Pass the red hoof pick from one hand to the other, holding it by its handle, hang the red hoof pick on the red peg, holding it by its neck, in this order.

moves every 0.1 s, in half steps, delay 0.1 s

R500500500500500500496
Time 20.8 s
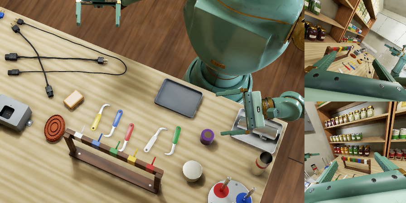C566 R464808453503507400400491497110e476873528 L559828386401507489488470595110e684841397

R496494498510498502500
R490484495524494506495
R486478491535490509500
R487478488537490512496
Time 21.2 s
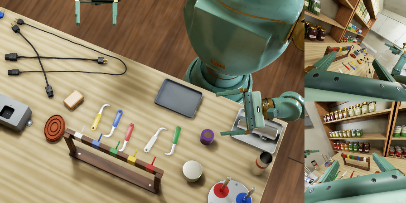C566 R462806452506522403401488491101e466860533 L559828386401507489488470595110e684841397

R487480482535490512500
R486482475533490511496
R481490466535488506500
R474500459535484504496
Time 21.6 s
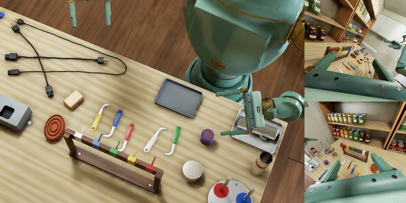C566 R459802446511548413403485479093e457834538 L559828386401507489488470595110e684841397

R473514452528480499500
R478526448516474497495
R490536443502470493500 L501498502
R504540438488470489496
